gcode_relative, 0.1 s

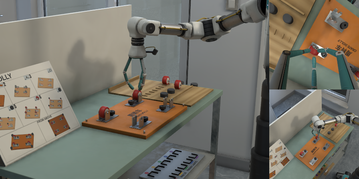R 602 -236 92, 0 0 -100, 25 97 0, 30, tips 0 -22 199, 18 10 199, -18 10 199. Base. Camera 143 1662 636, 23 -93 -27, -97 -24 0

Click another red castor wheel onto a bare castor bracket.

G91 G1 X-0.3 Y0.2 Z0.3 A0.0 B0.0 C0.0 S37.3
